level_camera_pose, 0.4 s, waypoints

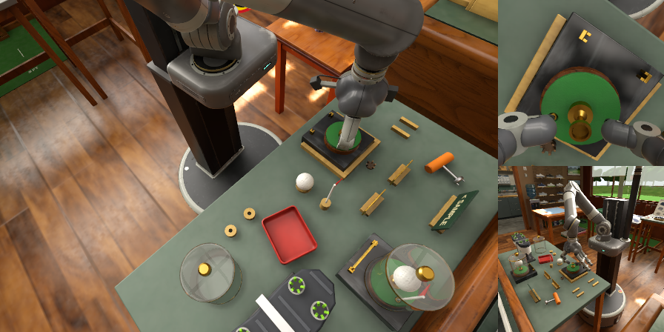R 192 564 400, 0 100 0, 30 0 95, 38, tips 0 -34 158, 30 120 161, 0 28 160, -30 122 159. Base. Camera 1501, -7 88 48, 100 8 0
R548641350500600500530500595038t500500500i500500500m500500500r500500500 B500500500

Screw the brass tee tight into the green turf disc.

R548647350500600500530500595036t500503500i500503497r500502498
